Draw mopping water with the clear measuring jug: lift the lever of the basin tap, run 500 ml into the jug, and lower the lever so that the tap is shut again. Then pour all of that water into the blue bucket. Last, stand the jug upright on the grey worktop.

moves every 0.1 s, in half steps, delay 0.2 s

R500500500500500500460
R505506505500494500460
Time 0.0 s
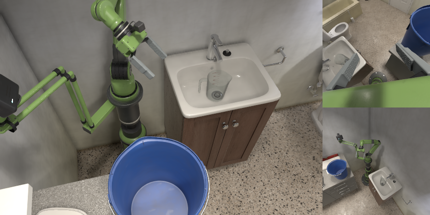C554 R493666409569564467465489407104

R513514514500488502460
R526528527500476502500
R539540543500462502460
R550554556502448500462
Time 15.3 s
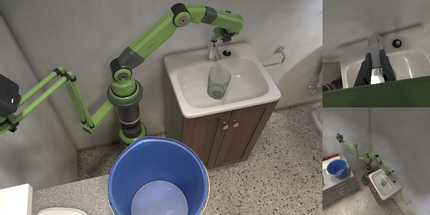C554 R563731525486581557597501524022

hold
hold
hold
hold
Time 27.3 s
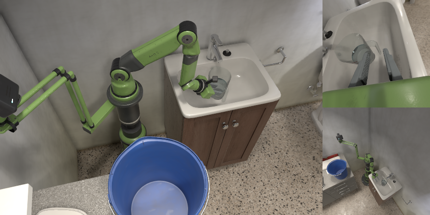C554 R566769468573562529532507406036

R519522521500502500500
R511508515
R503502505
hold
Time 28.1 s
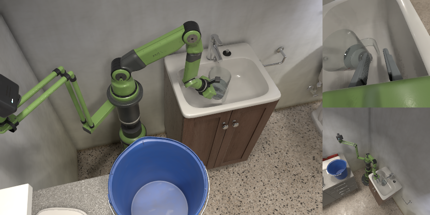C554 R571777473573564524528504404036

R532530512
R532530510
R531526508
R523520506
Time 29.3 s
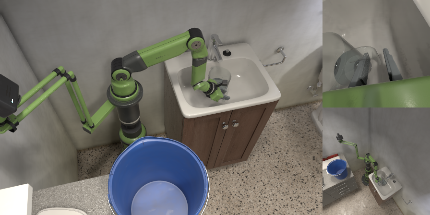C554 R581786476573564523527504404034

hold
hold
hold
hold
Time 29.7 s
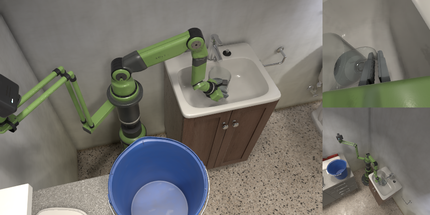C554 R581786476573564523527504404010

hold
R500496500
R499488498
R499474489
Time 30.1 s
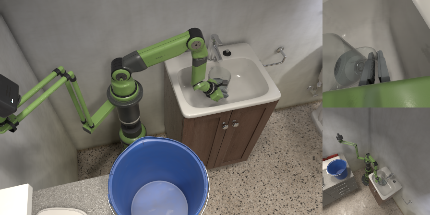C554 R581785476573564523527504404009

R496462483
R489460468
R482458456
R481452454
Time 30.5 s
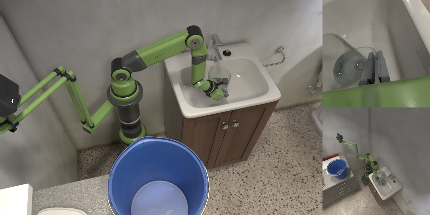C554 R580781473573565522528502404009

R478444455
R478434464
R481426470
R483424477
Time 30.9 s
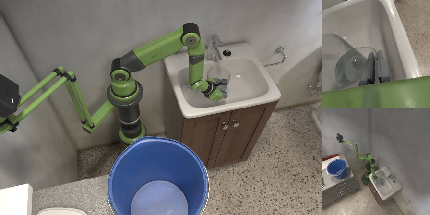C554 R576770464573565522528502404009

R482428481
R487444486
R492464490
R497482495
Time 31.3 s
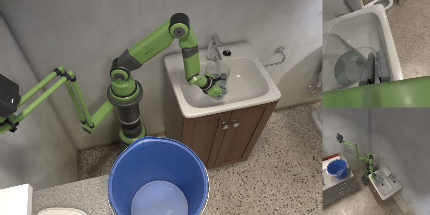C554 R572755459573565522528502404009

hold
hold
hold
hold
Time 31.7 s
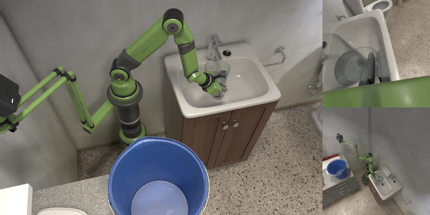C554 R572752458573565522527502404009

R500498502506500500500
hold
R500498502
hold
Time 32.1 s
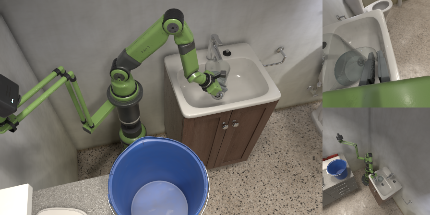C554 R572752458573564523527503404009

R500498502506500501500
hold
R496496501
R489490495504506501500
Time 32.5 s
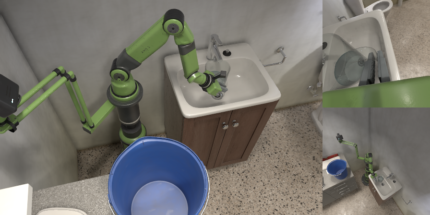C554 R572752458573564523527504404009

R481484487504512501500
R469474469504518501500
R457464448504524501500
R451452426504530501500
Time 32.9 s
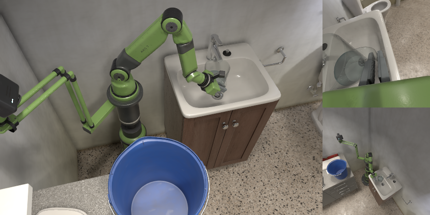C554 R569750456574564519522504402009

R449444409504536501500
R451440399504538499500
R455440394504536499500
R455440394504536499500
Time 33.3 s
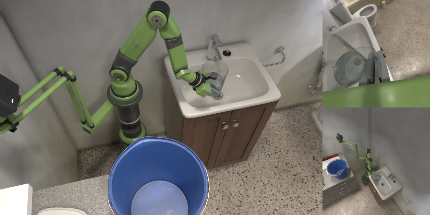C554 R557738436576565499496504400009

R453438393504536499500
R444438401502536499500
R437434406502538499500
R430436418504538499500
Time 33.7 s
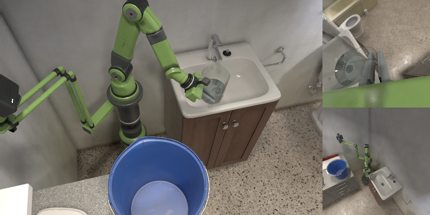C554 R547726414574565480471504404009

R422436425504538499500
R415438435502538499500
R412440447502538499500
R408444456502540499500
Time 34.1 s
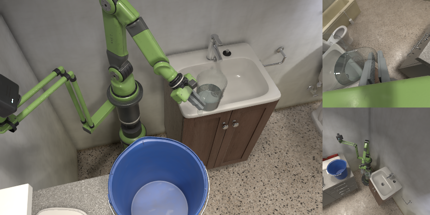C554 R530713398565566462447504416009

R405450461502542499500
R403456467505542497500
R402460473503542497500
R398464478500544498500
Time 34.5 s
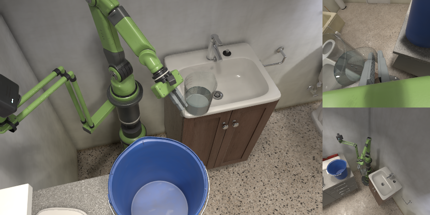C554 R512703390552566445426503433009

R394468479500548498500
R397474484501548496500
R396478486501548496500
R394482488500548498500
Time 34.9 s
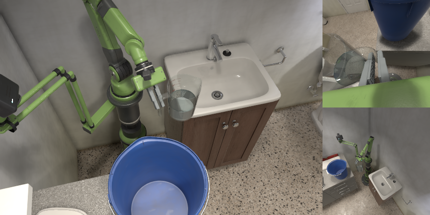C554 R490697385532566432408503460009

R393484490500550498500
R397484491500550498500
R397482491500552498500
R400476487499550498500
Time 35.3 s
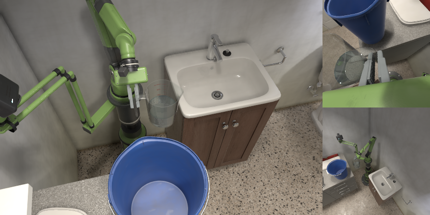C554 R467694382506566425400502494009

R402472481498550500500
R402466473501548504500
R400460464505544512500
R403458453509536521500
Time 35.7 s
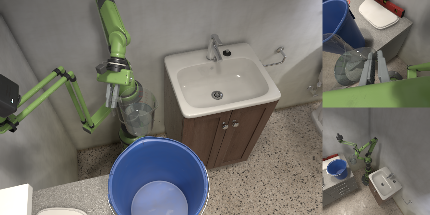C554 R446690379478566428405501530009

R411458444512526528500
R430460443512516528500
R446460443511510523500
R466468454505506514500
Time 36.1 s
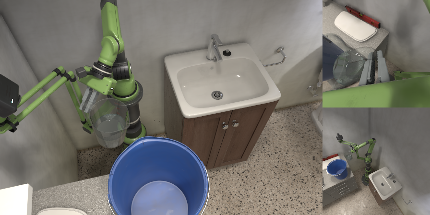C554 R427682369451565442416481550009

R482476466500504506500
R494486482
R500492494
hold
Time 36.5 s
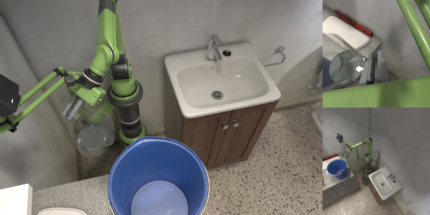C554 R420677361442562448420470553009

R500496500497500497500
R502498500495500495500
R502498500
R502498500497500497500
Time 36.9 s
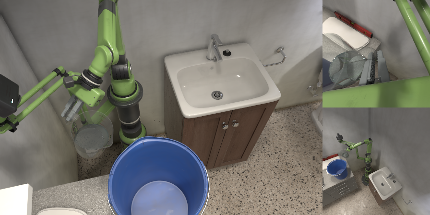C554 R420677360442562447420471553009

hold
R502496500497500497500
hold
R505490497498500500500
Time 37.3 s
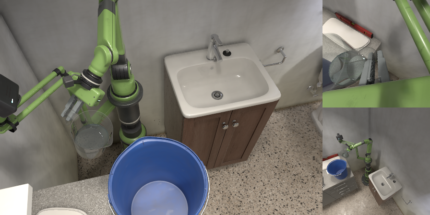C554 R420677360443562446420472553009

R508482492501498504500
R515466483504498509500
R518454478507496512500
R523446473510496517500
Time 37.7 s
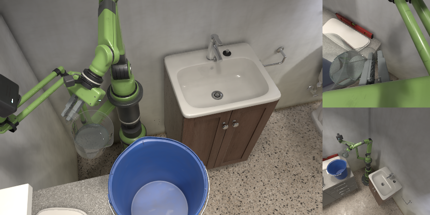C554 R421674359441561447420469552009

R526444470510496519500
R531444467509496521500
R533448467511494521500
R535452466511494521500
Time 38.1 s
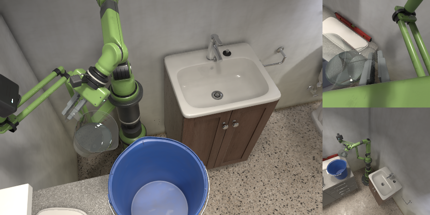C554 R426664353434557451425453546009

R533456467510496519500
R531462469510496519500
R528468472509496521500
R524472477509496521500
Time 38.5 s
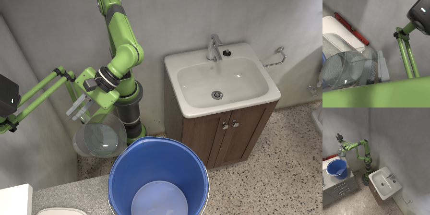C554 R433654346427551454432438539009

R522476479508496518500
R521478481508494517500
R521478481508496518500
R523478481508496518500
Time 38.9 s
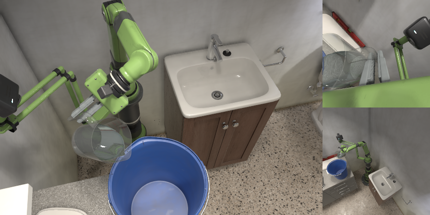C554 R439649341421542455442425531009

R523482481508496518500
R523482481510496519500
R523482481510496519500
R523482481508496518500
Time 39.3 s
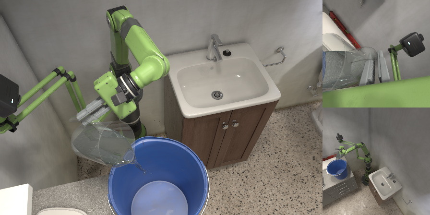C554 R444645337417533455454414523009

R525484482507496520500
R525484482507496520500
R527482482509496521500
R530482481509496521500
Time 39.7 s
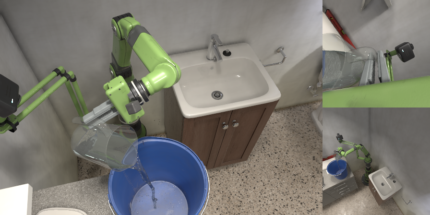C554 R449641333414523455466407516009

R532484481509494523500
R536484480510494525500
R538484479510496525500
R538486479508496525500
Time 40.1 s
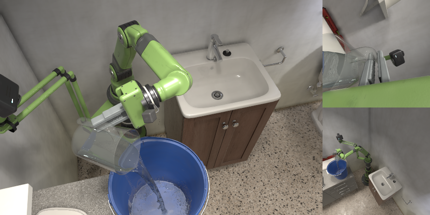C554 R456638329412512453482402508009

R540486479508494525500
R538486481510494525500
R538486479510496525500
R536486480508496525500
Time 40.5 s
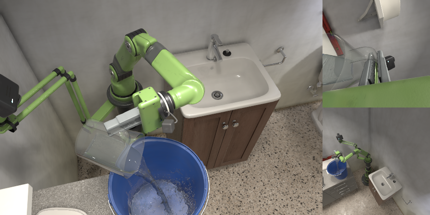C554 R463635325413501451498400502009

R534488482509496523500
R526492486506496516500
R517494490504498509500
R507496496
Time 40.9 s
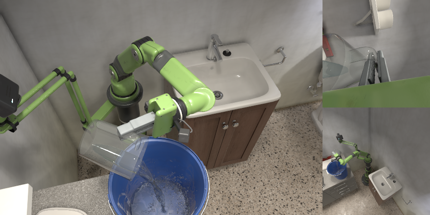C554 R471633321415489449515401495009

R502500499501498502500
R502500500501498502500
R500500500501500502500
hold
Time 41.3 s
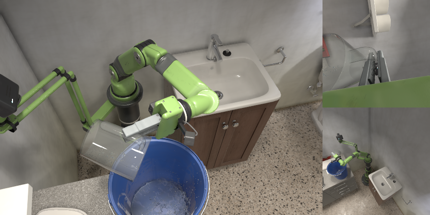C554 R473632320416487447519402494009

hold
hold
hold
hold
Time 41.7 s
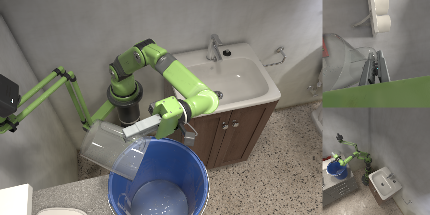C554 R472632320416487447519402494009

R500498500
hold
hold
hold
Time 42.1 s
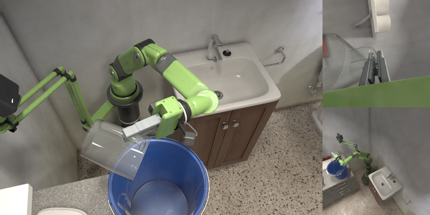C554 R472632320416487447519402494009

hold
hold
R498500500
R488502505499502496500
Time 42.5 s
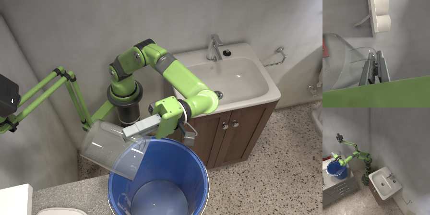C554 R472632320416487447519402494009

R474504514497502489500
R452506525491504479500
R436512533487506470500
R424514541487508464500
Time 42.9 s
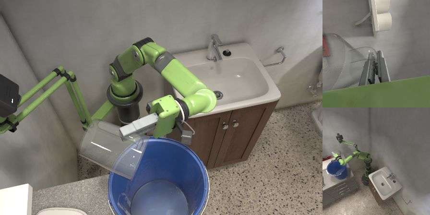C554 R467633323414493449510401497009

R419516543485508461500
R416518547484508459500
R420522548484510459500
R425532553483510461500
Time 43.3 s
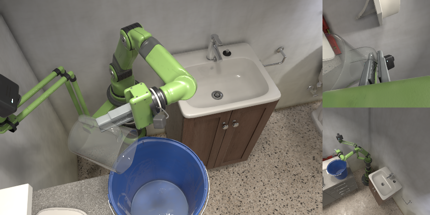C554 R450637332412512453482402508009

R436544556481510462500
R443556564479512462500
R450568568479514462500
R454572569478514464500
